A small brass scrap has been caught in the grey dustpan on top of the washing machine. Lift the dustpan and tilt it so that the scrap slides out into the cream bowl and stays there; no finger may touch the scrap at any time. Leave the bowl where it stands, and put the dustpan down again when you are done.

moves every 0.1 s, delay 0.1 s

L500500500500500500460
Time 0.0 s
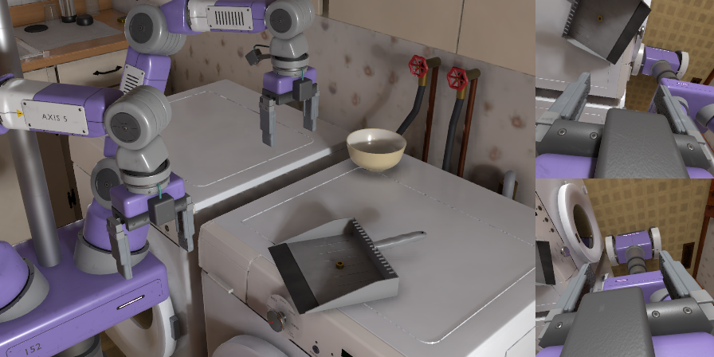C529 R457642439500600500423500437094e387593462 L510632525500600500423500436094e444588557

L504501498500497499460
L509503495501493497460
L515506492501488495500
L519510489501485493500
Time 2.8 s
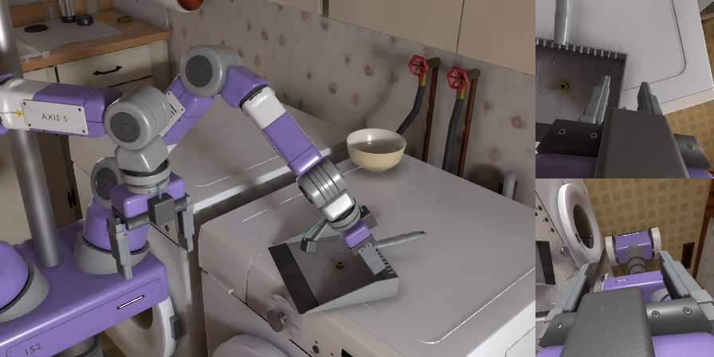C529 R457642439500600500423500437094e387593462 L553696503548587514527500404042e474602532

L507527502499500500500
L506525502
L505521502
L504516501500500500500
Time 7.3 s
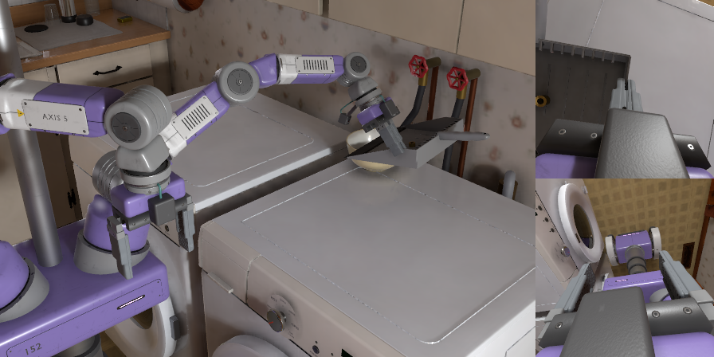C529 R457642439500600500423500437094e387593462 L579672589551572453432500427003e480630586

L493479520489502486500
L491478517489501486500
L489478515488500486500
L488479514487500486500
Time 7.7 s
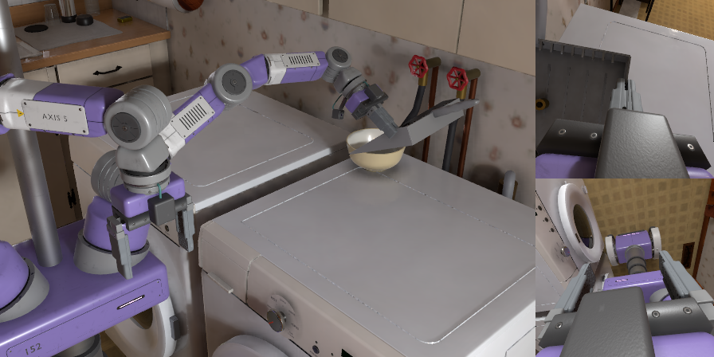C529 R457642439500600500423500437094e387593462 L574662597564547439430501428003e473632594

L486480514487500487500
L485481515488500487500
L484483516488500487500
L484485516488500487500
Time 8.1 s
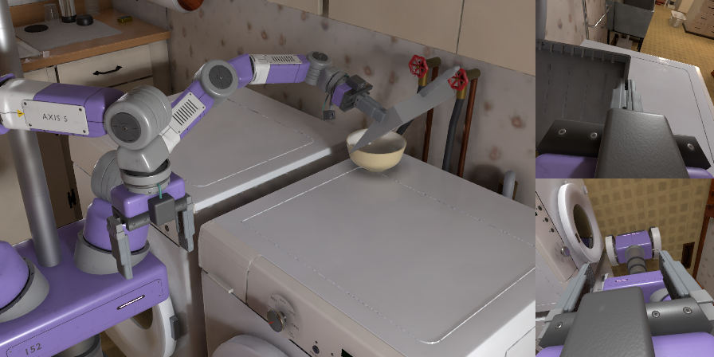C529 R457642439500600500423500437094e387593462 L568655603570525433430501428003e465634602

L486488514490499489500
L489491511493500491500
L494495506496500495500
L498498502498500498500
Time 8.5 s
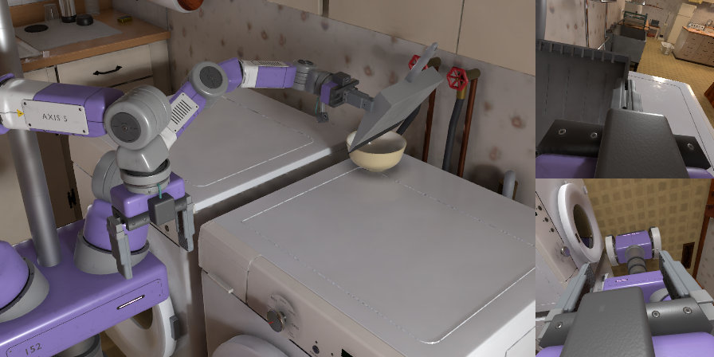C529 R457642439500600500423500437094e387593462 L564651608572508431431500428003e460637606

L500499499
L500500499501501498500
hold
L500500500
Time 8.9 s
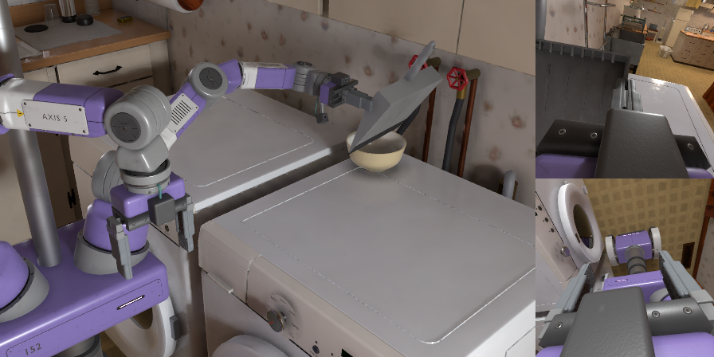C529 R457642439500600500423500437094e387593462 L564651607572507431430501428003e460638606

hold
hold
hold
L500495491503497502500
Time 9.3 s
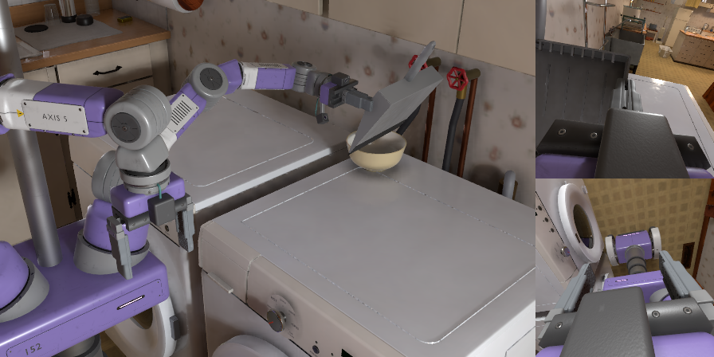C529 R457642439500600500423500437094e387593462 L564651607572507431431501428003e460638606

L500492482505495505500
L498493473507494507500e486453482
L498499469508492509500e492447470
L499506467509491510500e496445458
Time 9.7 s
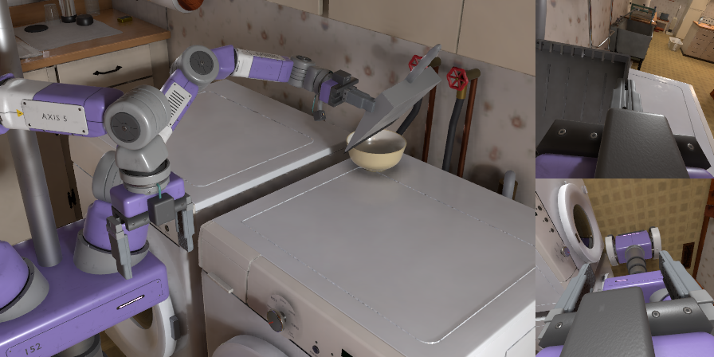C529 R457642439500600500423500437094e387593462 L564650597576521439438499422003e455619598

L498511466509490510500e500452453
L497513464509490511500e501459451
L497515464509490512500e501466451
L497515463508490512500e501473454
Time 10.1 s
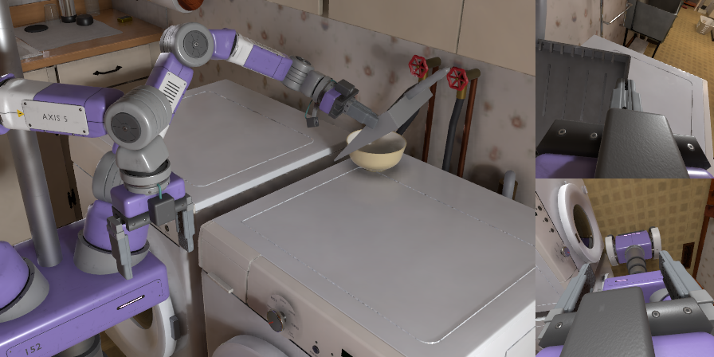C529 R457642439500600500423500437094e387593462 L563655582579541455451499413003e455601578

L497517464508490512500e498479459
L496519464507490512500e497484467
L496520464506490512500
L496520467506491512500
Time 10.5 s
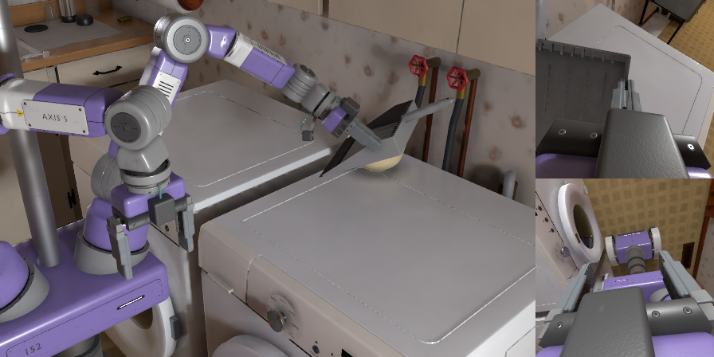C529 R457642439500600500423500437094e387593462 L561664567576559472466499406003e454593563

L496520469506492511500
L497517473504492509500
L498514477503493508500
L498513480502495507500
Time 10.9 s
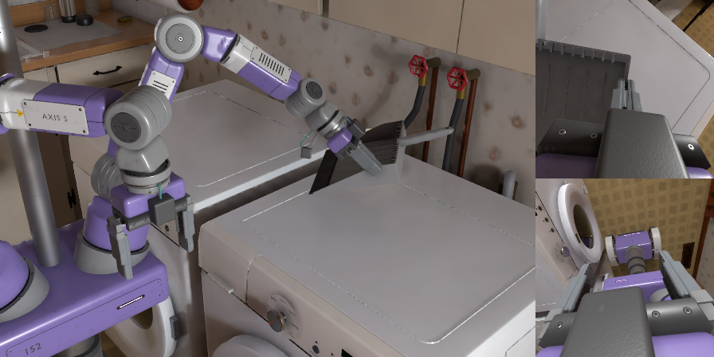C529 R457642439500600500423500437094e387593462 L560672555568571484477500403003e455593560

L498513481502495507500
L497515480502494508500
L496516478503494508500e512504490
L496517477503493508500
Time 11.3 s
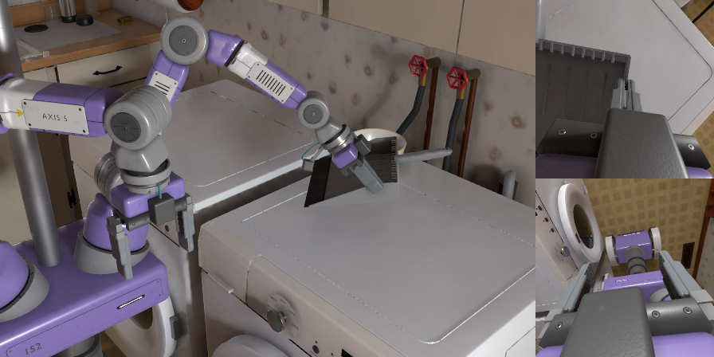C529 R457642439500600500423500437094e387593462 L559678546561579490485499401003e459594559

L496519470502491508500
L496521463502489508500
L496522457501488507500
L496520455501488504500
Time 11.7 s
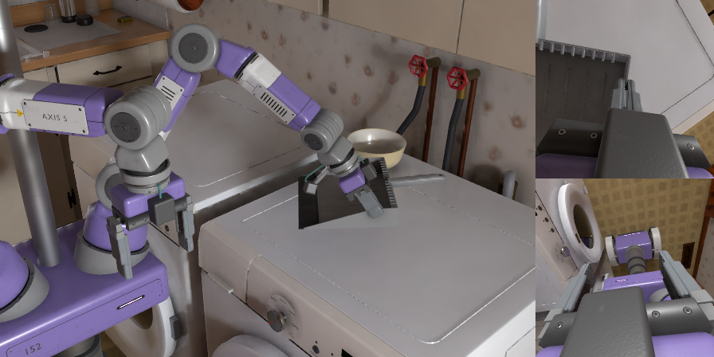C529 R457642439500600500423500437094e387593462 L558687531552586500501500400003e467598552

L496518454501488502500
L496517454500488501500
L496519457500488500500
L496522463501490500500
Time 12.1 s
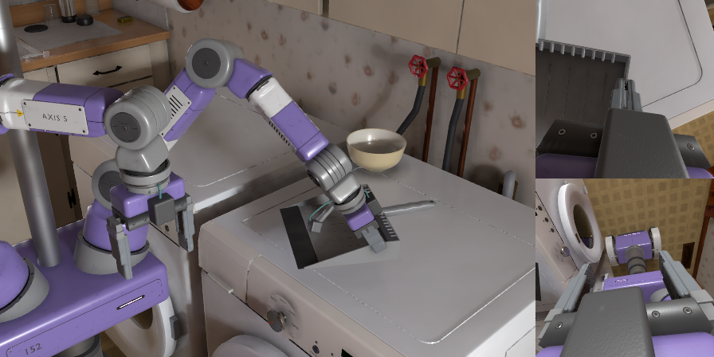C529 R457642439500600500423500437094e387593462 L556697510549586510521500402003e476603541

L497524473501492500500
L498524484
L499521493500498501500
L499516498
